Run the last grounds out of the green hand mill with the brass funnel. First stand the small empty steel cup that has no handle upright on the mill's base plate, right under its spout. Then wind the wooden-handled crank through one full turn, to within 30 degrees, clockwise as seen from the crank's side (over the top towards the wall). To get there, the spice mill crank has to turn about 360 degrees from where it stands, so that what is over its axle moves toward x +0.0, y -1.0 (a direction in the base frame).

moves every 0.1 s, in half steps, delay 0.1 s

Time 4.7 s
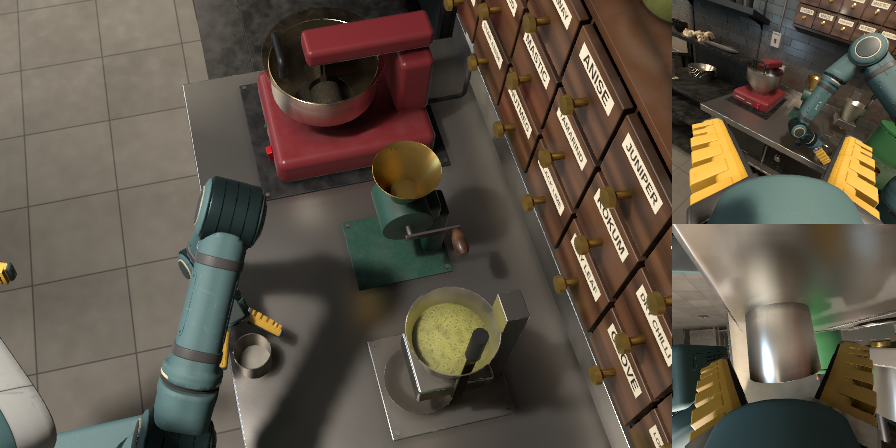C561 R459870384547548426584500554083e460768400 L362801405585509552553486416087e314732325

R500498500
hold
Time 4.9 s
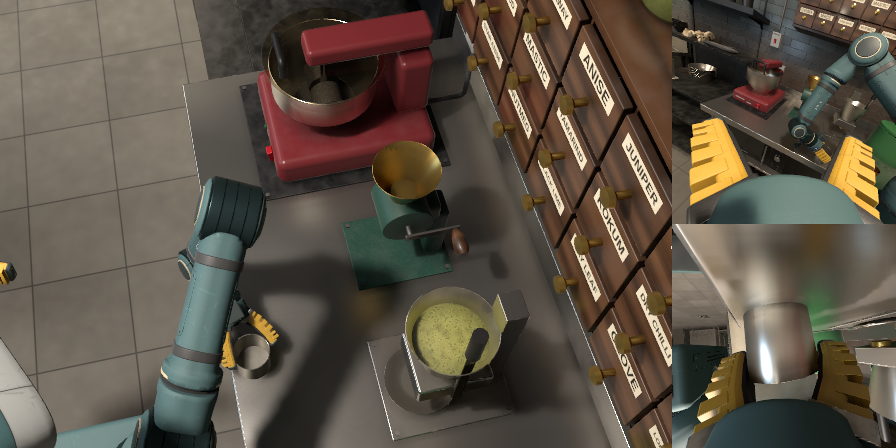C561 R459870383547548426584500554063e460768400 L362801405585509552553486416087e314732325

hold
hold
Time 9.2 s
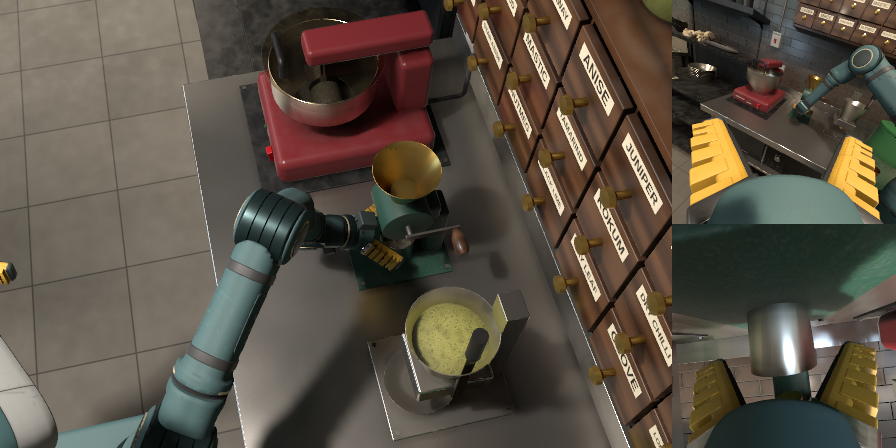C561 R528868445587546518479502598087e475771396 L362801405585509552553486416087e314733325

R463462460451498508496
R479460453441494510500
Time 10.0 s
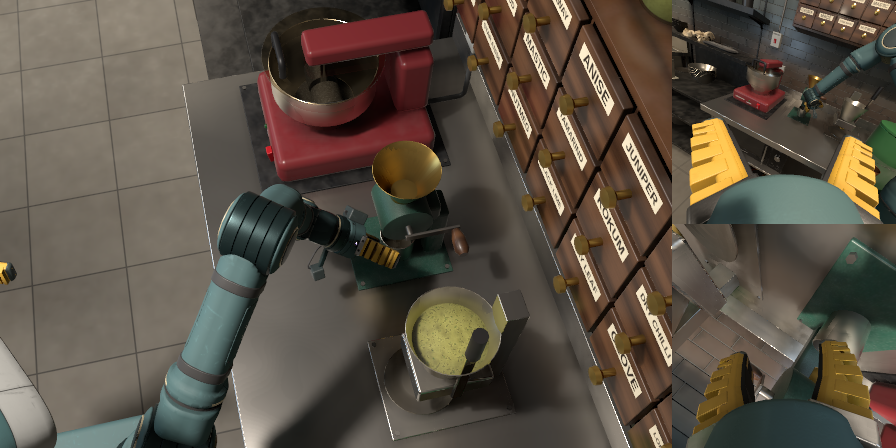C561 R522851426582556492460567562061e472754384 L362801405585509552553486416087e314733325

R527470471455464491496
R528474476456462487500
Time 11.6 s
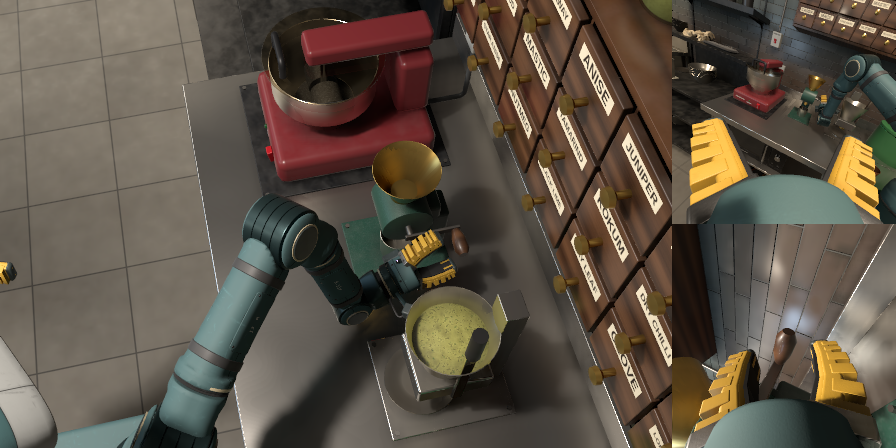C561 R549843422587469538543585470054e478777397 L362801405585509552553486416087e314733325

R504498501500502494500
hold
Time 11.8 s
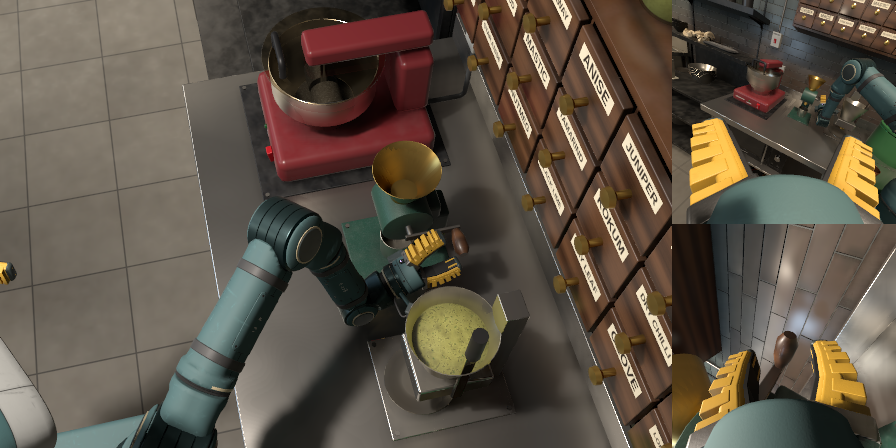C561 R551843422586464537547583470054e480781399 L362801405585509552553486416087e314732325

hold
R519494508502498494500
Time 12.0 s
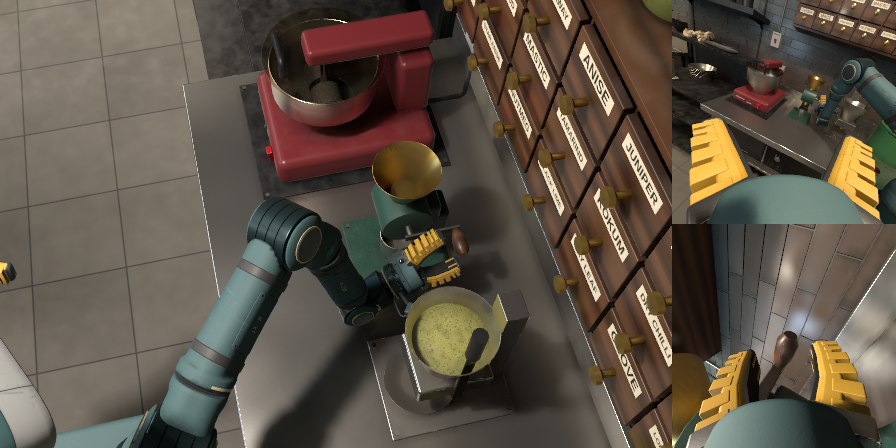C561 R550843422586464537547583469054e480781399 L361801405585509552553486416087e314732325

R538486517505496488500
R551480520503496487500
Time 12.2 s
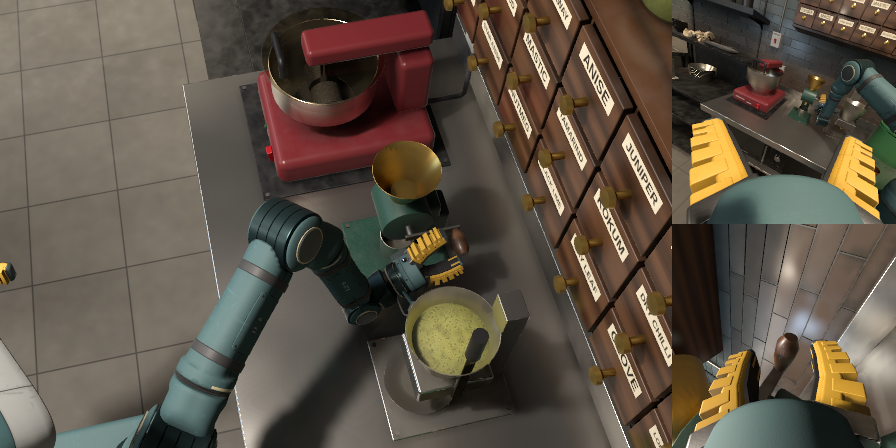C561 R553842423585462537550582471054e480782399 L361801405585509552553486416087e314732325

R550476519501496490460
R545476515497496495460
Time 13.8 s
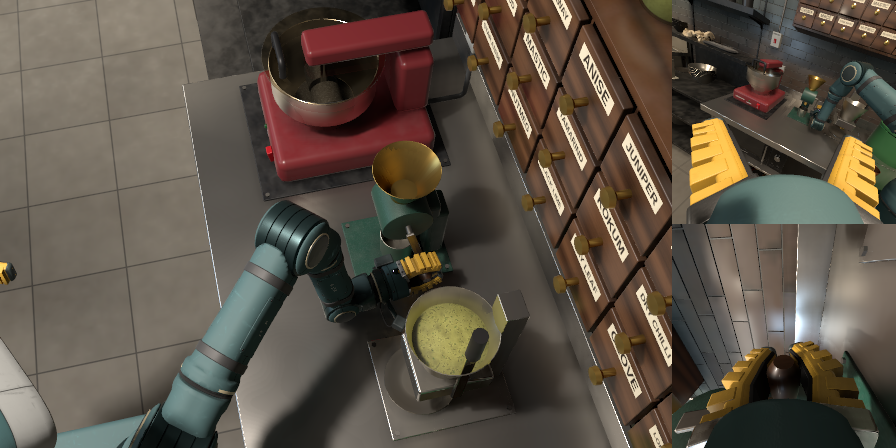C561 R545861422595491531512599490014e482783398 L362801405585509552553486416087e314733325

R421456482516498509506e482444484
R429434487519498508500e485428471
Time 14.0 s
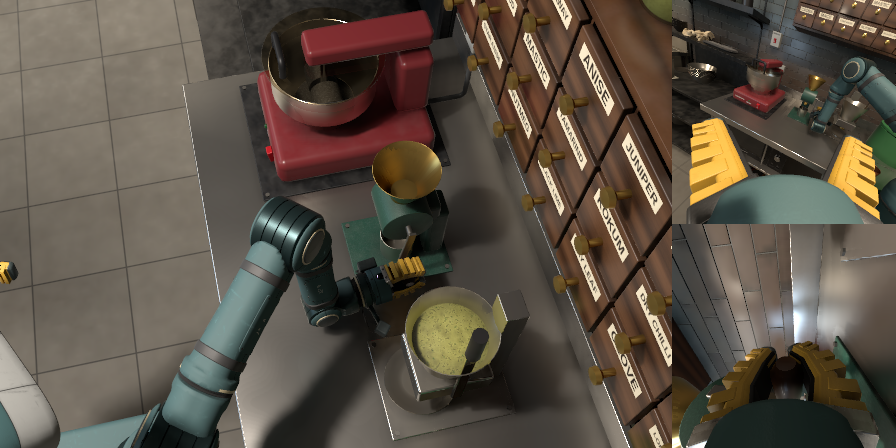C561 R536860420595494531508600496014e480780398 L362801406585509552553486416087e314733325

R447418492521498510500
R467410496521500512500
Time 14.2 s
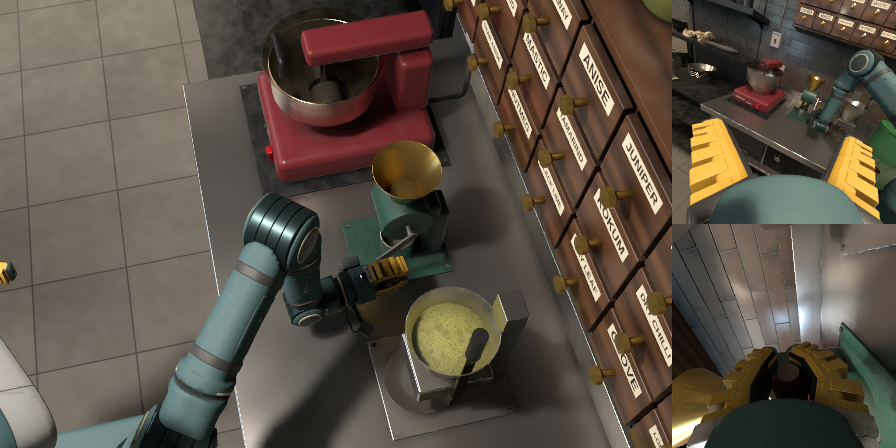C561 R529853418595495532504600502012e478774396 L361801405585509552553486416087e314732325

R484408497521500512500
R504406498519500511500
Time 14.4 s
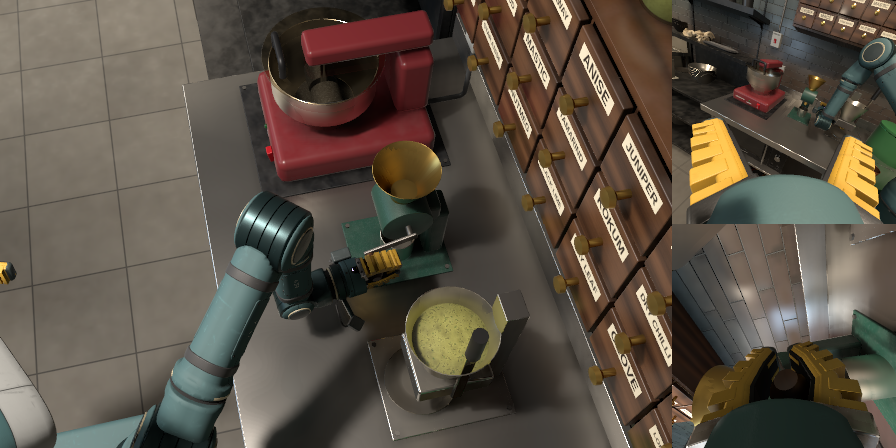C561 R525844418595498532499600510013e477764390 L362801406585509552553486416087e314732325

R521410503518500513500
R542420507517498514500
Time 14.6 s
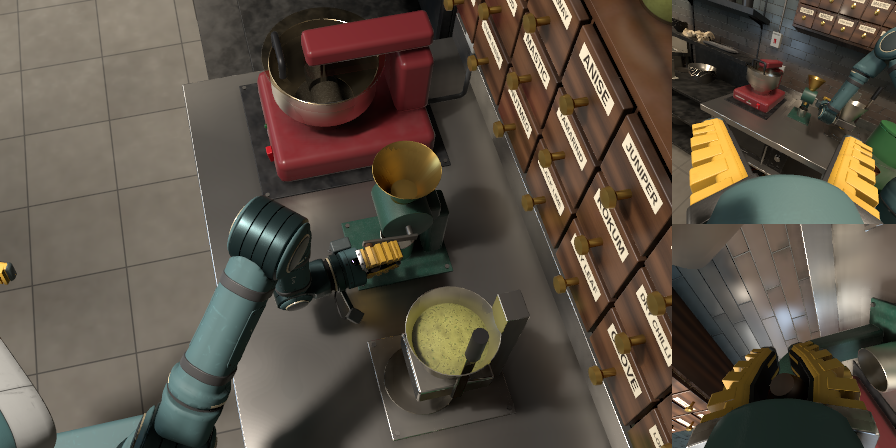C561 R525837417595499532496599515014e476755383 L361801405585509552553486416087e314732325

R558426510518498513500
R571442513519500511500
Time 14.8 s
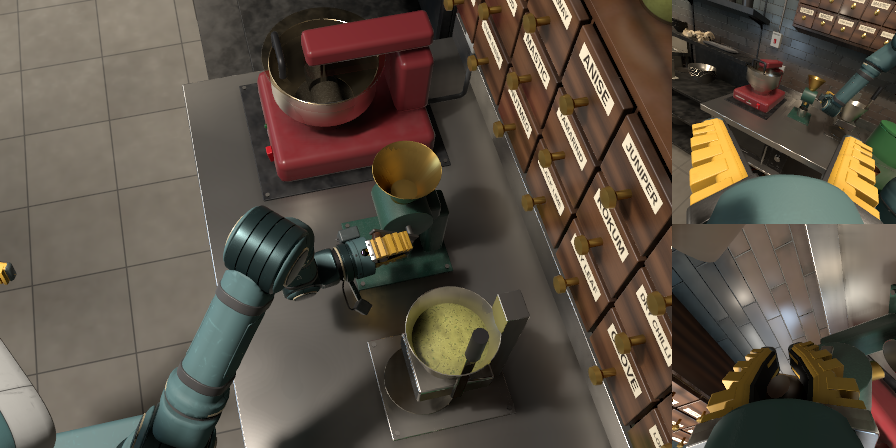C561 R530827418594503533489597523014e476748375 L361801405585509552553486416087e314732325

R581458513521502512500
R585478514521502513500
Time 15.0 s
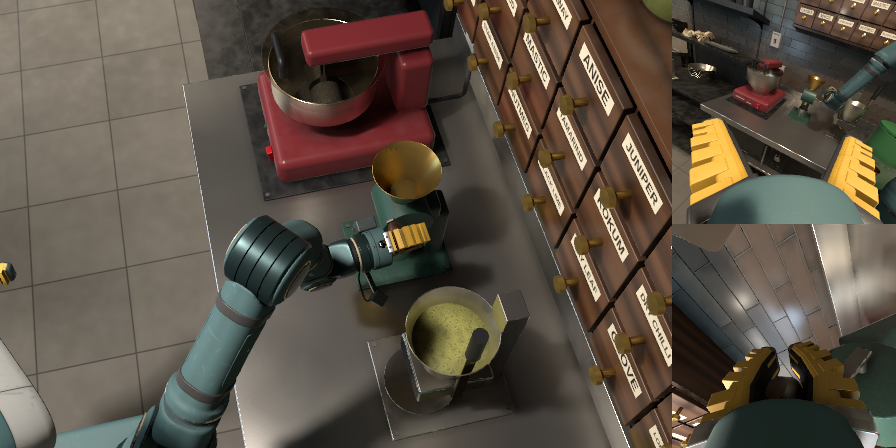C561 R538821420594504533485594530014e477744369 L361801405585509552553486416087e314732325

R586496516520500514500
R584518516514500517500
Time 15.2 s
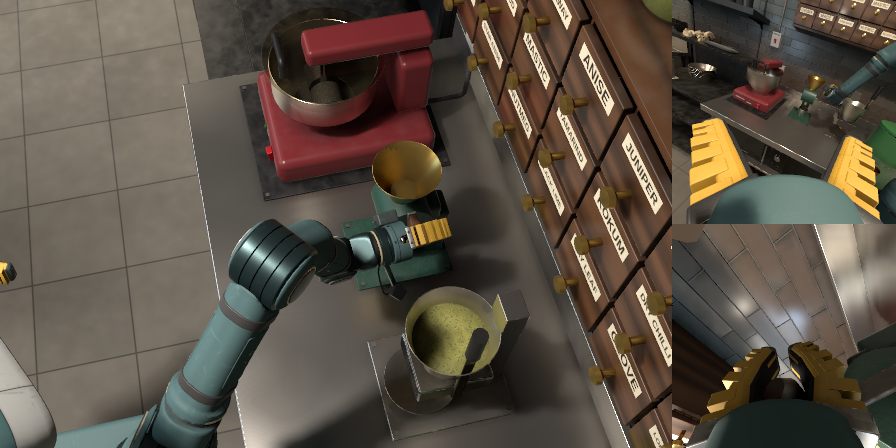C561 R547820422594506533481591537014e478744367 L361801405585509552553486416087e314732325

R576534515509498521500e531526510
R569552514501496524500e533530510
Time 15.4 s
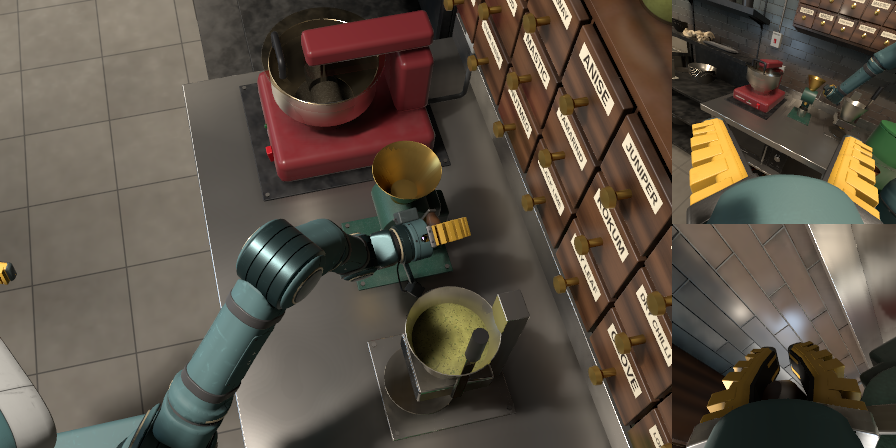C561 R555823423594510533476588541014e481747369 L361801405585509552553486416087e314732325

R558566512495492527500
R539578510494488529500
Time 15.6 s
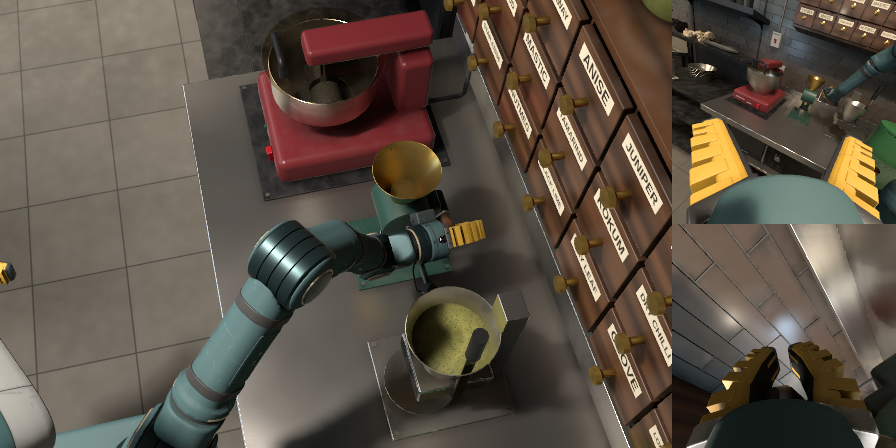C561 R562829425592519535467586540014e484750370 L361801405585509552553486416087e314732325

R522580505494486526500
R506570502494488519500
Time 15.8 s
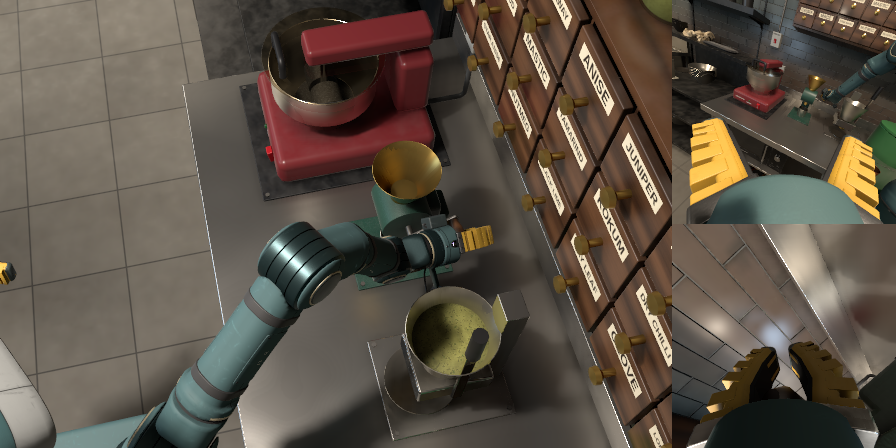C561 R565837426588529538457582537014e487754371 L361801405585509552553486416087e314732325

R497552500496492515538
R492532501498494509500
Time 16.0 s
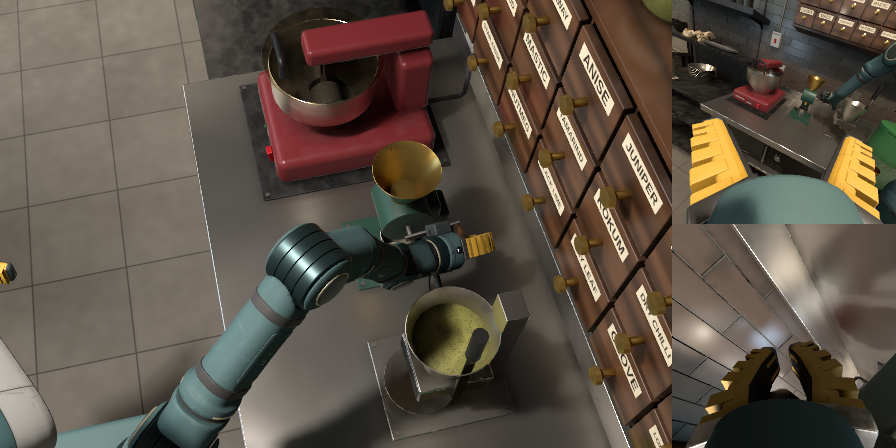C561 R566842426585533541452581534014e490756372 L362801405585509552553486416087e314732325

hold
hold
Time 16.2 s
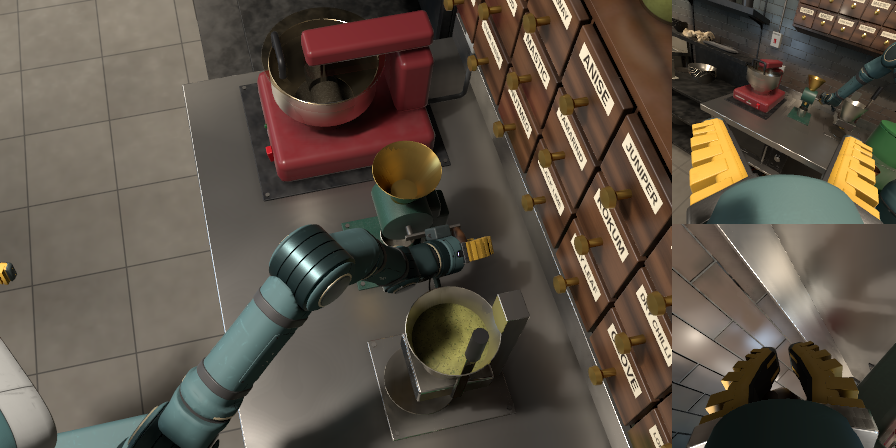C561 R566845426583537542448579533015e491757373 L362801405585509552553486416087e314732325

hold
hold
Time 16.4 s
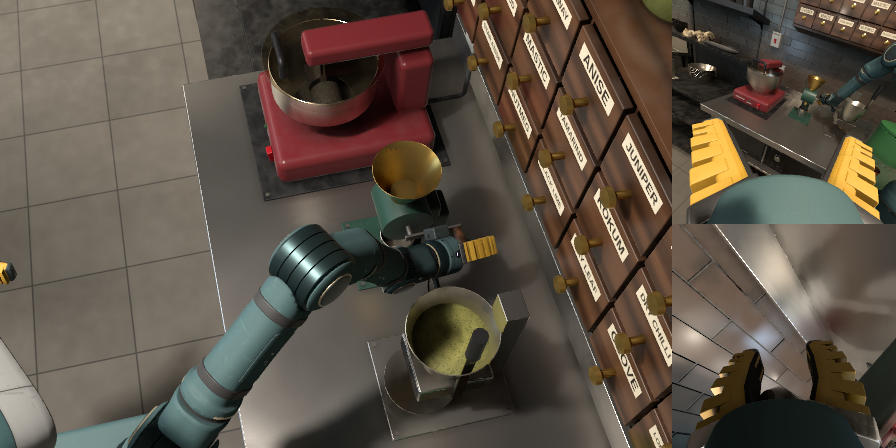C561 R565846426582537543448579532053e491758373 L362801405585509552553486416087e314732325

hold
hold
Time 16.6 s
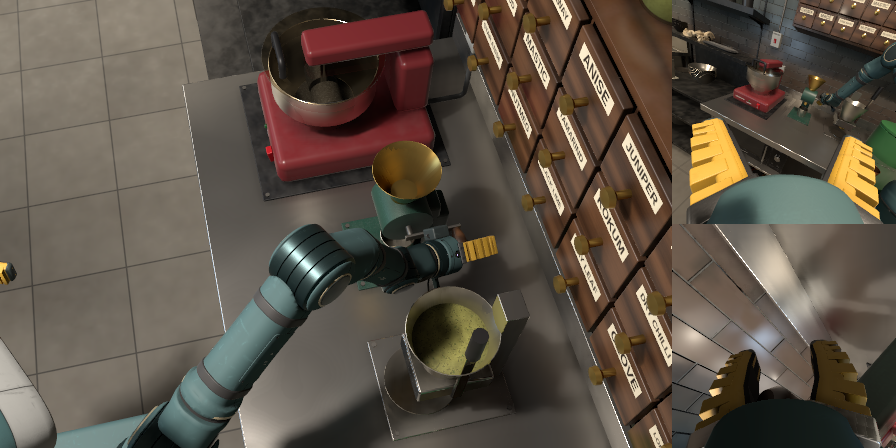C561 R565846426583537543448579532054e491758373 L362801405585509552553486416087e314732325

R481490492501502498500
R460478485
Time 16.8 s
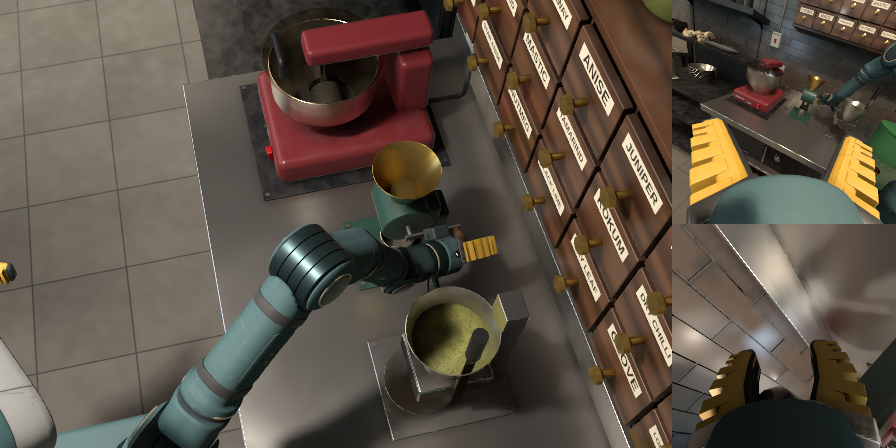C561 R565846426583537543448579532054e491758373 L362801405585509552553486416087e314732325

R447466479501504498500
R441466476501504496500
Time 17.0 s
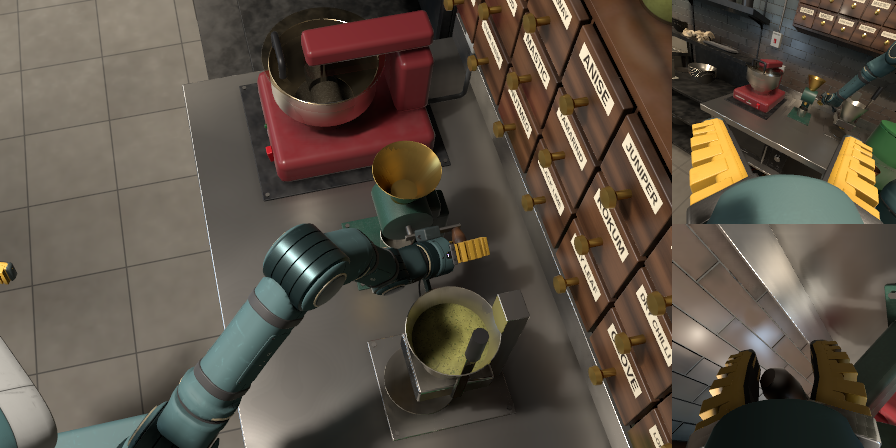C561 R560843424583536542449579533054e489755371 L362801405585509552553486416087e314732325

R436478477
R429490479
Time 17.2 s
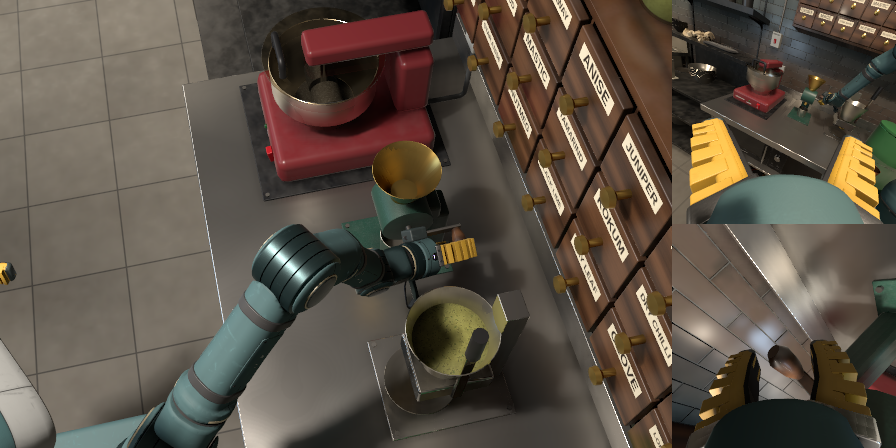C561 R555840422584535541450580534054e486750369 L361801405585509552553486416087e314732325

R415498483
R402504485498500499503
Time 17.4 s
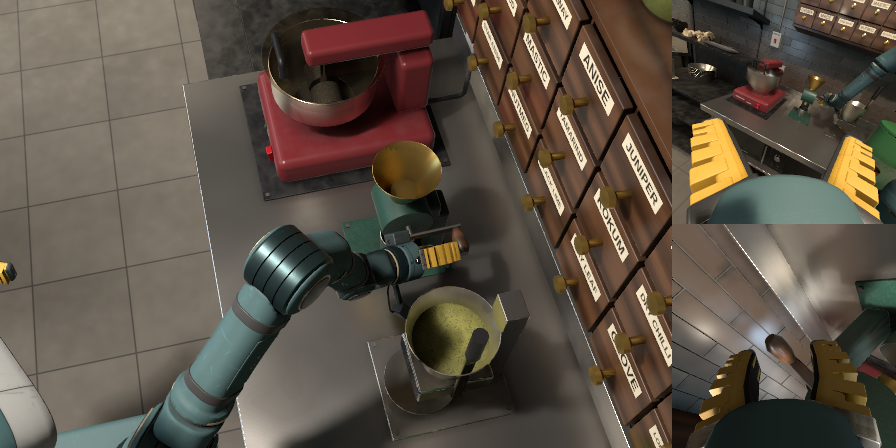C561 R545839419584535541451580534054e483747367 L362801405585509552553486416087e314732325

R398500487
R398492490498500499528
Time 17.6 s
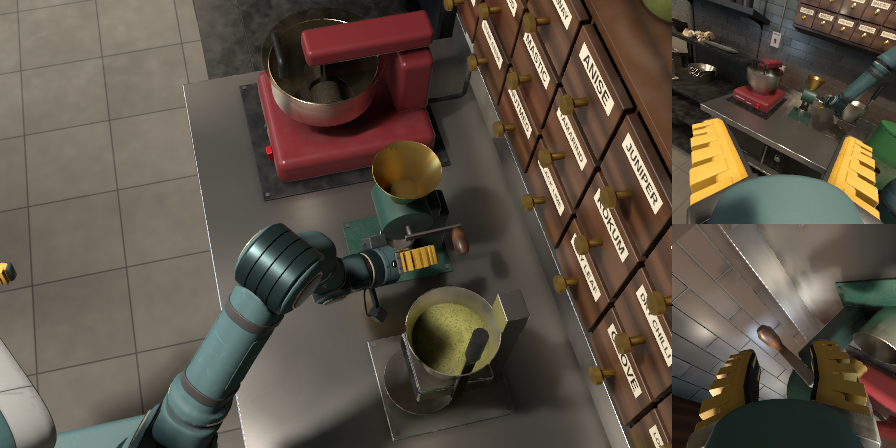C561 R534839417584535541451580534054e481745366 L362801405585509552553486416087e314732325

R404474492497500500500
R412460496497500500519
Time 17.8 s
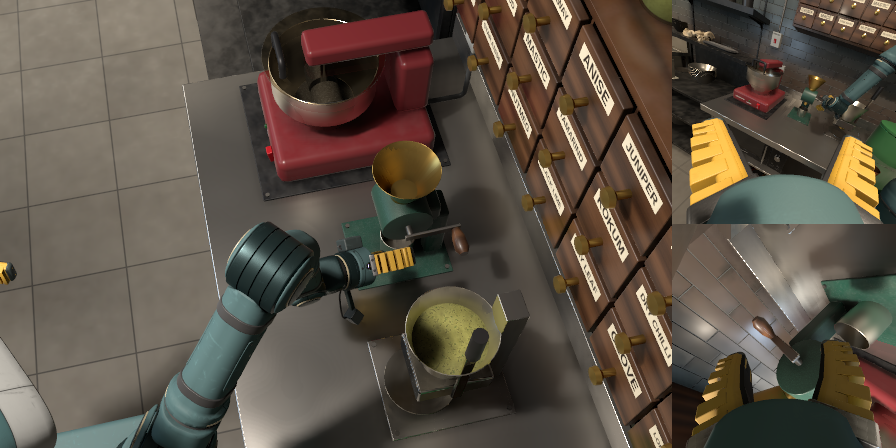C561 R523838416585535541451581533078e478743365 L362801405585509552553486416087e314732325

R435456500
R461464503
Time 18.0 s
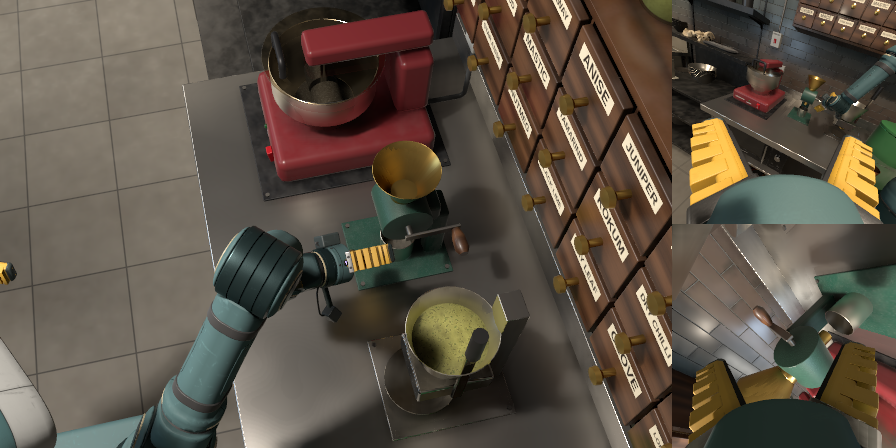C561 R514833416584535540451581532087e474739362 L361801405585509552553486416087e314732325

R482478506
R495492503
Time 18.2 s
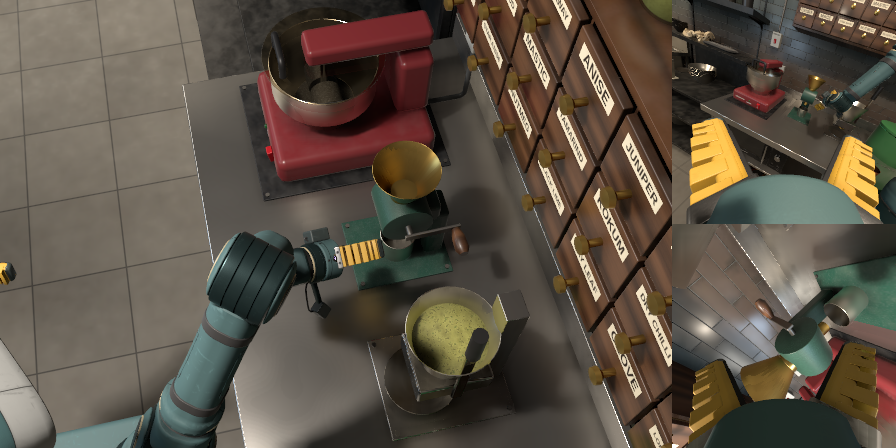C561 R511830416584535540451581532087e473737359 L361801405585509552553486416087e314732325

hold
R500500500
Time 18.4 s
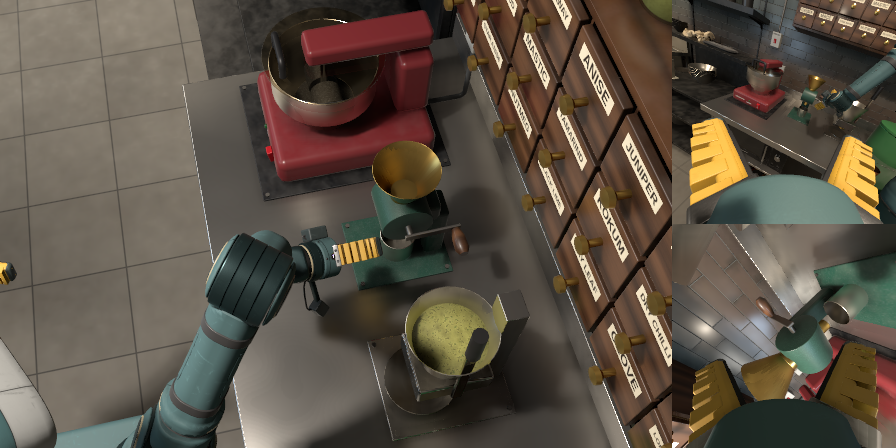C561 R511829416585535540451581532087e472736358 L361801405585509552553486416087e314732325

hold
hold
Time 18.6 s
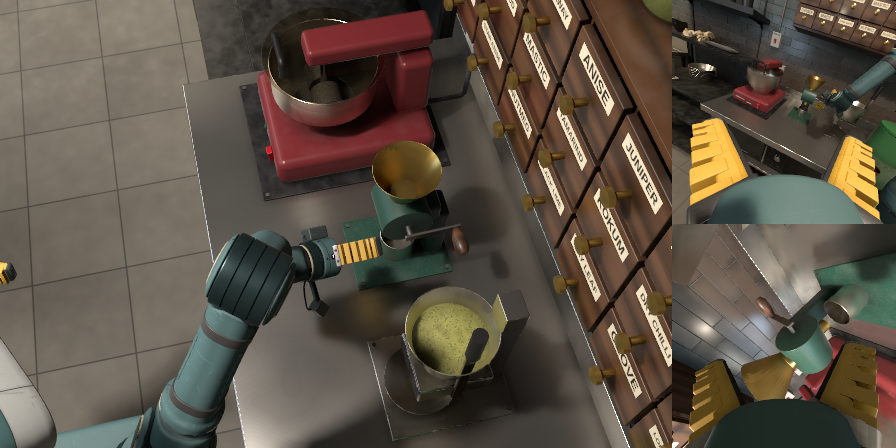C561 R511829416585535540451581532087e472736358 L362801405585509552553486416087e314732325

hold
hold
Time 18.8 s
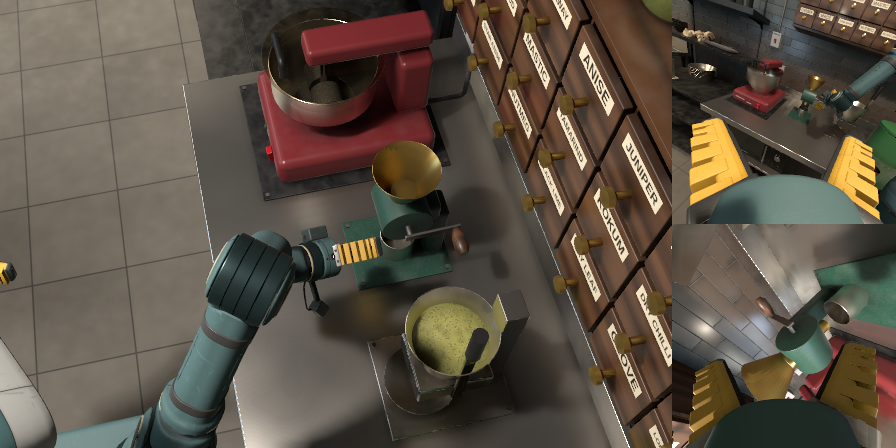C561 R511829416585535540451581532087e472736358 L362801405585509552553486416087e314732325

hold
hold
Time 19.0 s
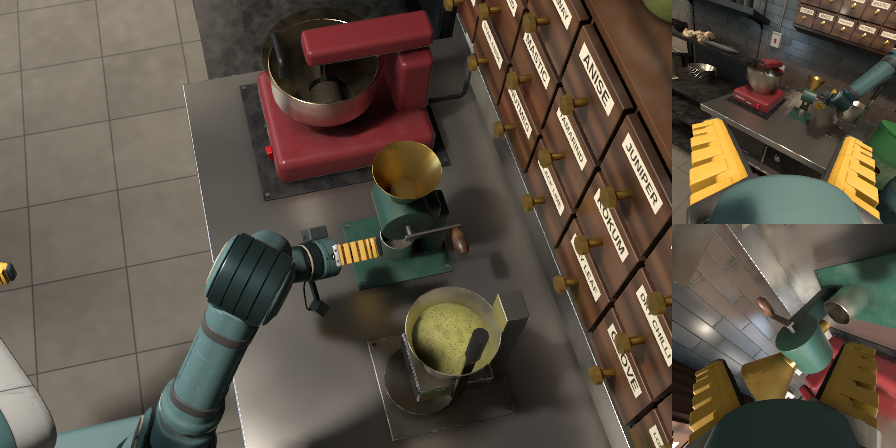C561 R511829416585535540451581532087e472736358 L362801405585509552553486416087e314732325

done
